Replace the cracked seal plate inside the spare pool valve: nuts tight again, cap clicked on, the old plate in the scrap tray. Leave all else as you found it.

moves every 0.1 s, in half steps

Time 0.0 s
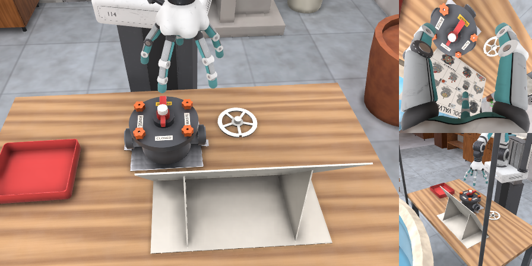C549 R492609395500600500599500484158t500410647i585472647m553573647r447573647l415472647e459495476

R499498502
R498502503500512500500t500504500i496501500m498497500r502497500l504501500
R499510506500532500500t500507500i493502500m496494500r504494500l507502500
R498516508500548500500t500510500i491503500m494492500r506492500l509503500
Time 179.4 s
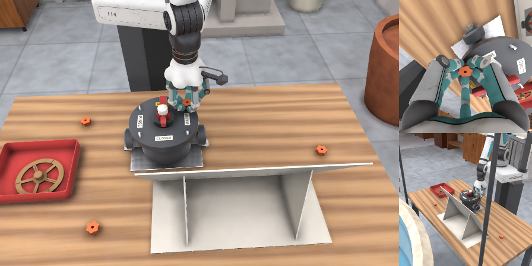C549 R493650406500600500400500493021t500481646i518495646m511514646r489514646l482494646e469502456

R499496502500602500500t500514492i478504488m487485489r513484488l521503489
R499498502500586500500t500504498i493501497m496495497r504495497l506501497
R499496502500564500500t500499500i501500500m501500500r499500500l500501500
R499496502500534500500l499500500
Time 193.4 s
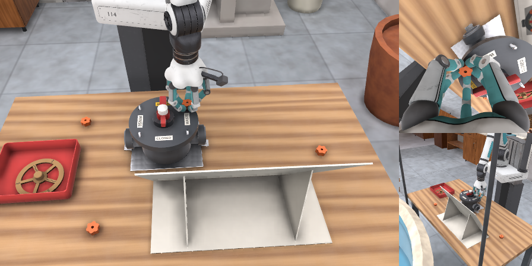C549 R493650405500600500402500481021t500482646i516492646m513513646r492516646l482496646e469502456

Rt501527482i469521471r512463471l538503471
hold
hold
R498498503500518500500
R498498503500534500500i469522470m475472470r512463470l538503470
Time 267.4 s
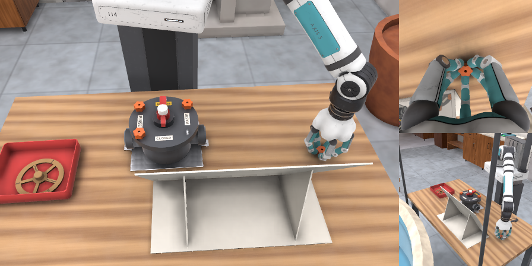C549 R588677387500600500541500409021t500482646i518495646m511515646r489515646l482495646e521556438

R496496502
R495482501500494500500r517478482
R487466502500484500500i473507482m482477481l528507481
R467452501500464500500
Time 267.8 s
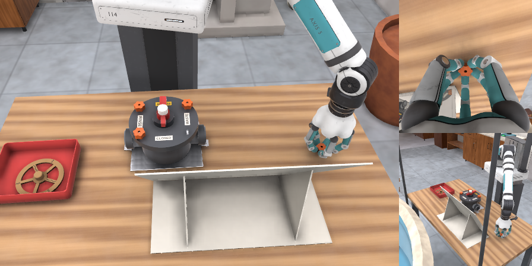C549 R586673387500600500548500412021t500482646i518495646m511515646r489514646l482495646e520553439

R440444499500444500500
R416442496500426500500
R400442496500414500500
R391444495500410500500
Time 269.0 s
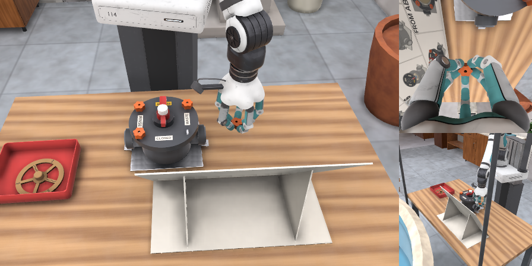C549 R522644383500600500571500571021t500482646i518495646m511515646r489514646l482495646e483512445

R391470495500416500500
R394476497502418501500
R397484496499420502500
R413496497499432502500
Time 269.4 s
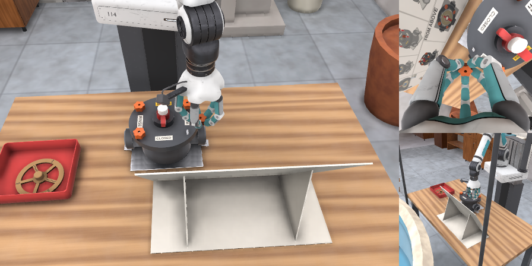C549 R500640382501600500519500598021t500482646i518495646m511515646r489514646l482495646e472506449

R440510499499450502500
R469520500499470502500
R487526502t500520487i472505482m482478481r518480483
R496520502
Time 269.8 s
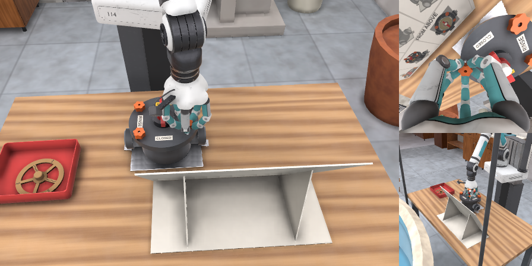C549 R494644382500600500501500600021t500482646i518495646m511515646r489514646l482495646e469506447

R499510502500500500500
hold
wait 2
R498500503
R501504503
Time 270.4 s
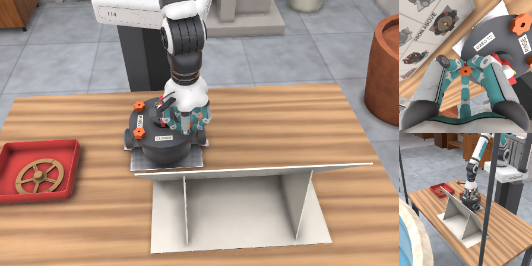C549 R494645382500600500501500600021t500482646i518495646m511515646r489515646l482495646e470507446

R501506503
R499508502
R498508503m481478481l529505481
R498508503
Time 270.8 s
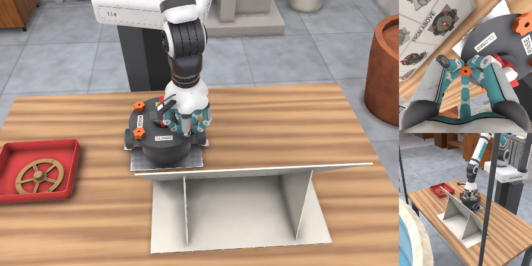C549 R494647382500600500501500600021t500482646i518495646m511515646r489515646l482495646e470508445

R498508503
R499508502
R499504502
R499500502
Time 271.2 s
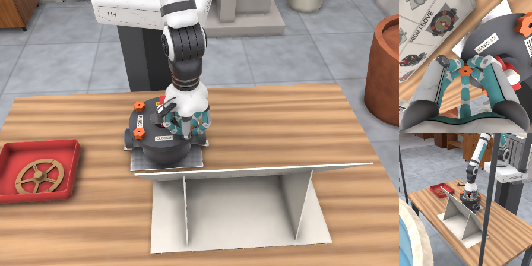C549 R494649382500600500501500600021t500482646i518494646m511515646r489514646l482494646e471509444

Ri472504481l529506480
hold
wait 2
R499498502500524500500
R499498502500552500500
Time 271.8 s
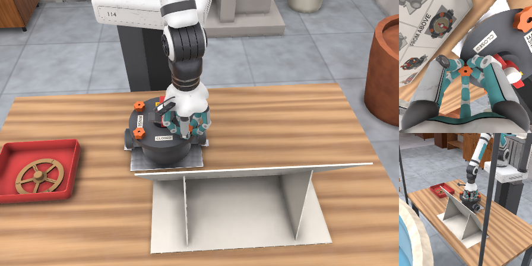C549 R494649382500600500513500599021t500482646i518494646m511515646r489515646l482494646e471509444

R498498503500578500500
R498500503500596500500
R498500503500606500500
R498498503500606500500
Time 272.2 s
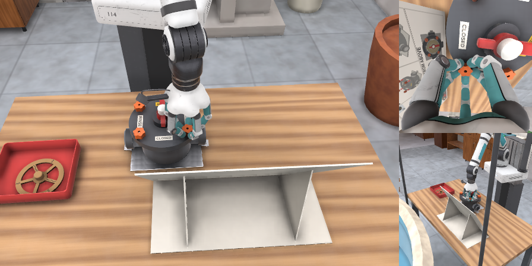C549 R494649382500600500574500567021t500482646i518494646m511515646r489515646l482494646e471509444

R498500503500606500500
R498500503500606500500
R498498503500606500500
R498500503501606498500
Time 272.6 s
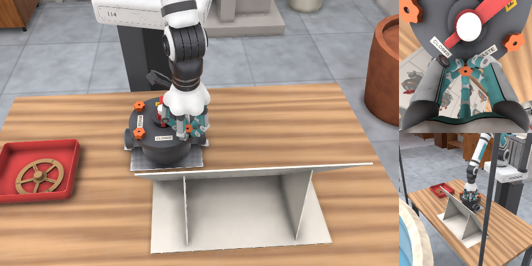C549 R494649382500600500600500496021t500482646i518494646m511515646r489515646l482494646e471509444

R498500503501608498500
R498498503500608500500
R498500503500606500500
R498500503500606500500
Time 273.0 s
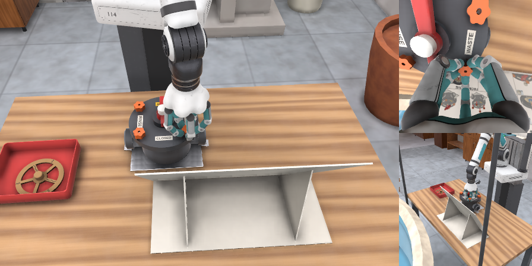C549 R494649382500600500568500427021t500482646i518494646m511515646r489515646l482494646e471509444

R498500503500606500500
R498500503500606500500
R498500503500606500500r516479483l529505480
R498500503500606500500
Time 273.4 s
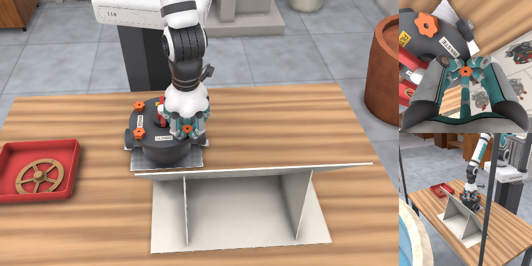C549 R494649382500600500497500400021t500482646i518494646m511515646r489515646l482494646e471509443

R498500503498606499500
R498500503498606499500
R498500503500608500500
R498500503500608500500
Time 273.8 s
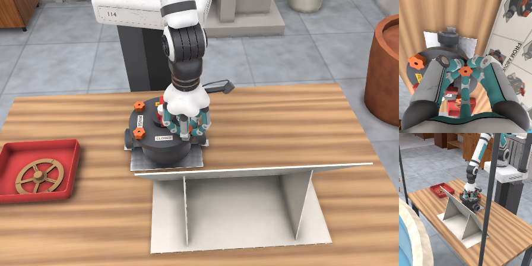C549 R494649382500600500427500432021t500482646i518494646m511515646r489514646l482494646e471509444

R498500503500606500500
R498500503500606500500
R498500503500606500500
R498500503498606499500
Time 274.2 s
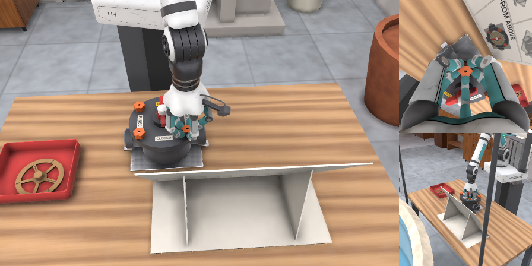C549 R494649382500600500400500503021t500482646i518494646m511515646r489514646l482494646e471509443

R498500503498606499500t500519489i475505484m482480483r515482486l527505483
R498500503500594500500t500509496i487502494m491491494r507491495l513502494
R499500502500574500500t500499500i499500500m500500501r500500501l501500500
R499498502500546500500i501500500m500501500r500501500l499500500
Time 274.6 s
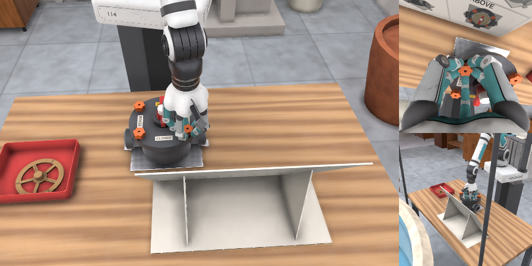C549 R494649382500600500420500560024t500480646i519494647m512515647r488515647l481494647e471509444

R498498503m500500499r500500499
R499496502500486500500t500500499i500500499m500501499r500500499l500500499
R499492502500458500500t500499499i501500499m500501499r499501499l499499499
R499492502500430500500t500495499i504498499m503505499r497505499l495498499
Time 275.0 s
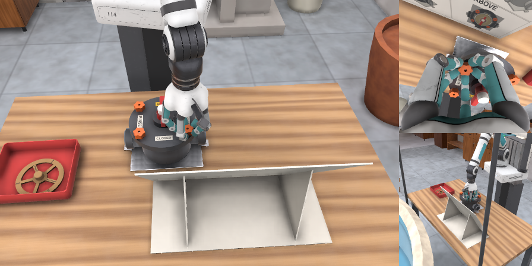C549 R494649382500600500411500546027t500478646i522493646m513517646r487517646l479493646e471509444

R499494502500408500500t500494500i505498500m503505500r496506500l495498500
R499498502500396500500
R499498502500394500500t500498501i502499501r499502501
R499498502500394500500
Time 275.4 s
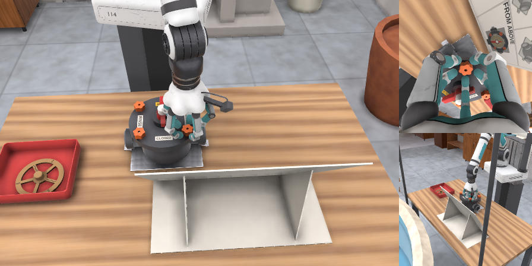C549 R494648382500600500404499473038t500473646i526492647m516521646r484522646l475492646e471509444

R498498503500394500500
R498498503500394500500
R497498501500394500500
R497498501501394498500
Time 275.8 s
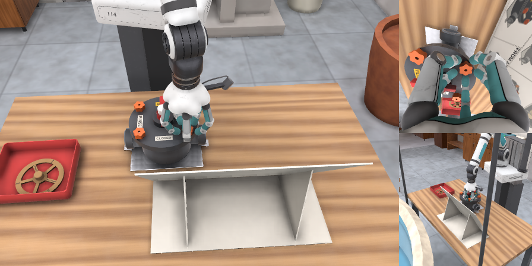C549 R494648382500600500450500413037t500473647i526491647m516521646r485521646l475492646e471508444

R499498502501394498500
R499498502500394500500
R499498502500394500500
R499498502500394500500
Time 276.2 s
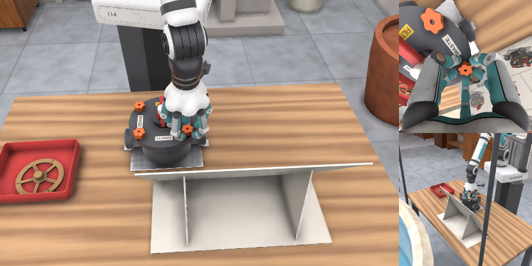C549 R494648382500600500526500403037t500473647i526491647m516521646r485521646l475492646e471509444

R498498503500394500500
R498498503498394499500
R499498502498394499500
R497498501500394500500
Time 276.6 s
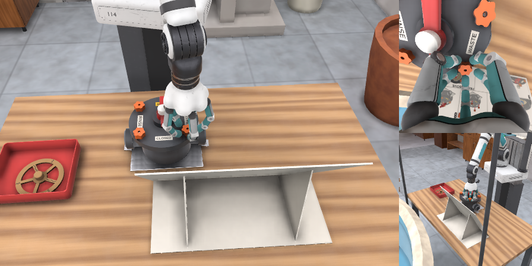C549 R494648382500600500586499450037t500473647i526491647m516521646r485521646l475492646e470508444

R497498501499394502500
R499498502500394500500
R498496503500394500500
R498498503500394500500
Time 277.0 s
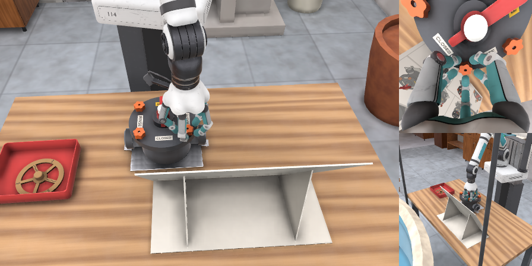C549 R494648382500600500597500525037t500473647i526491647m516521646r485521646l475492646e470508444

R499498502500394500500
R499498502500394500500
R499498502498394499500
R498500503498394499500
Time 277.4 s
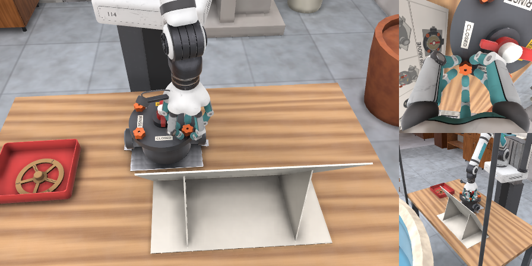C549 R494648382500600500551500586037t500473647i526491647m516521646r485521646l475492646e470508444

R496502502500402500500t500503500i497501500m498498500r501498500l502501500
R497504501499418502500t500507500i493503500m496495500r503495500l506502500
R499502502500444500500t500509500i490503500m494493500r505493500l509503500
R498500503500474500500t500505500i494502500m497496500r503496500l505501500
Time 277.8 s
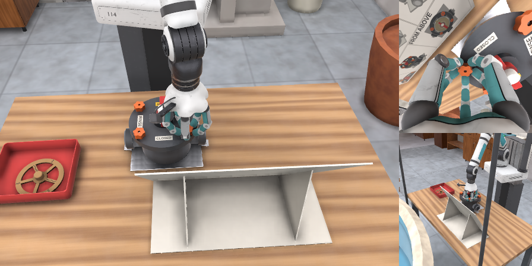C549 R494649382500600500502500600026t500479647i519494647m512517647r488517647l480493647e471509443

Rt500501500i494502499m497496500r503496500l502501500
Rt500504498i494502497m497495497r503496497l506502497
Rt500513493i484505490m490486490r510487491l518506490
R499500502500512500500t500520488i474508482m485478483r516479483l527509482
R499498502498534499500t500522487i472509480m483476481r517477481l529511480
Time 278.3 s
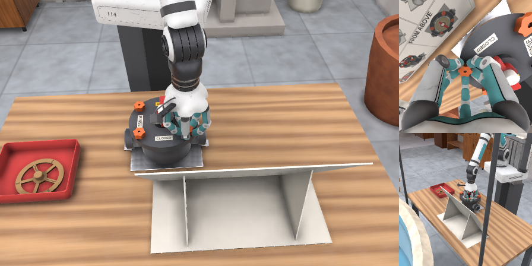C549 R494650382500600500504500600022t500481646i517495646m511515646r489515646l481493646e471509443

R499496502498562499500t500516491i479506487m487482487r513482487l522508486
R498496503500586500500t500514493i480505488m487484488r512484489l520508488
R499496502500600500500t500515492i479506487m486483487r512482487l521508487
R499496502500606500500t500517490i476507485m484481485r514480485l524509484
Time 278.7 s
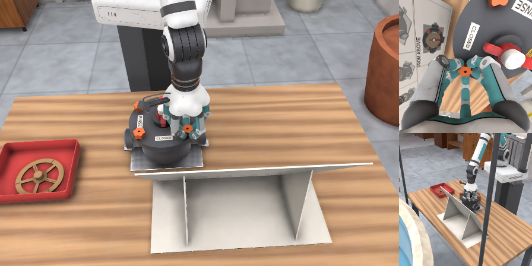C549 R494650382500600500558500582022t500481646i517495646m512515646r489515646l482494646e471509444

R499496502500606500500t500520488i472508481m482478481r516477482l528510481
R499498502500606500500r516477481l528510480
R499496502498606499500
R499496502498606499500
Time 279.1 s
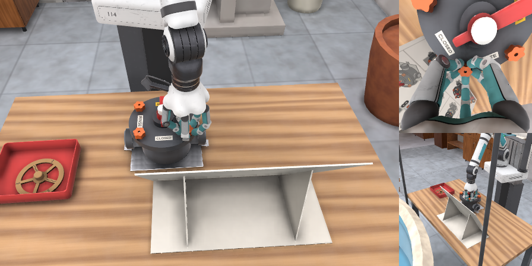C549 R494650382500600500598500517022t500482646i517495646m512515646r489515646l482494646e471509444

R497496501500606500500
R497496501501608498500
R497496501500608500500
R497496501500606500500
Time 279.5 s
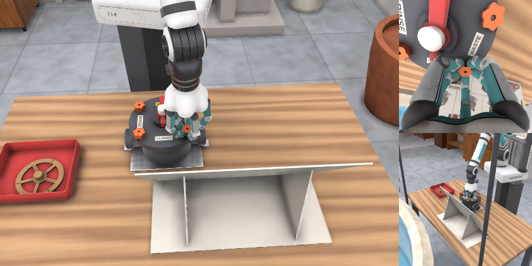C549 R494650382500600500582500443022t500482646i517495646m512515646r489515646l482494646e471509443

R497496501498606499500
R497496501498606499500
R497496501500606500500i472506481m481478481l527511481
R497496501500606500500
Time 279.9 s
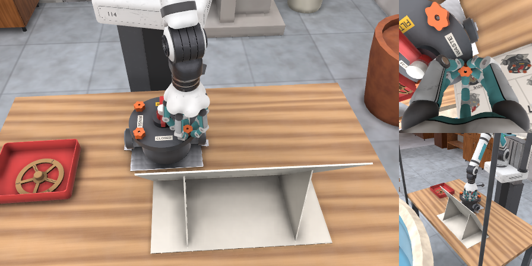C549 R494650382500600500518500402022t500482646i517495646m512515646r489515646l482494646e471509443

R496498502500606500500
R496496502500606500500
R496496502500608500500
R496498502500608500500
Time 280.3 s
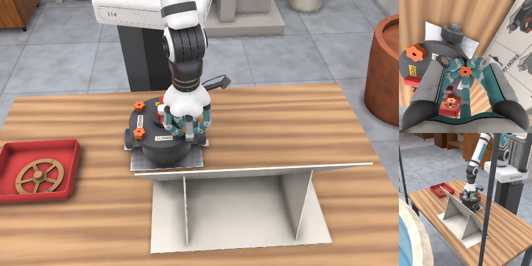C549 R494650381500600500443500418022t500482646i517495646m512515646r489515646l482494646e471509443

R496498502498606499500
R496496502500606500500
R496496502500606500500m480479481
R496498502500606500500
